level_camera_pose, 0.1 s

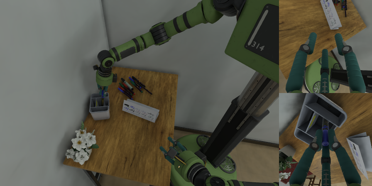R -207 665 618, -22 98 -2, 34 9 94, 14. L 108 610 283, -42 46 79, 26 -77 59, 42. Camera 799, -1 73 68, 100 1 0
R448666405478598498534509594014 L527653321458546579526423559042

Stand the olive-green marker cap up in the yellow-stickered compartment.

R448668405478597499534509594000
